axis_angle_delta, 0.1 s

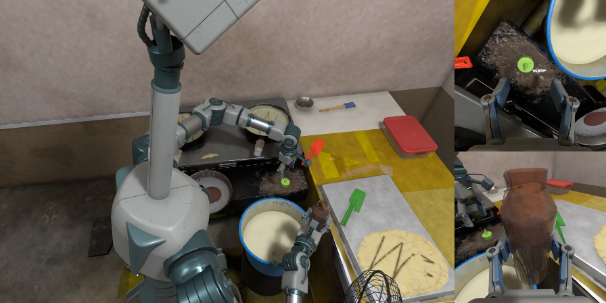R 559 -73 183, 83 53 -16, 54 -84 0, 59. L 608 205 111, 0 -1 -100, -93 -36 1, 68. Base. Camera 81 -434 1133, 25 63 -74, 90 -43 -6

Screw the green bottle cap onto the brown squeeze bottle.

right position: 0.0 0.0 0.0; gripper: 5.0
left position: 0.0 0.0 0.0
base: 0.0 0.0 0.0
